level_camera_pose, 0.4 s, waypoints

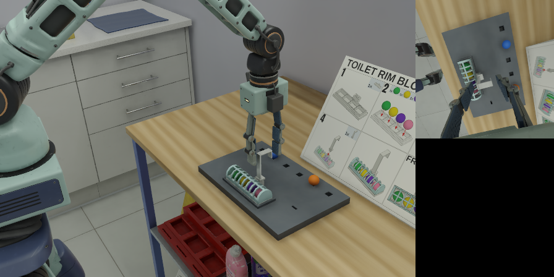R 100 580 934, 1 100 1, 85 -1 52, 62. Base. Camera 693, -3 50 87, 100 7 0
R525645483501600501585499552062 B500500500

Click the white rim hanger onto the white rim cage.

R525637484500600501586499552062
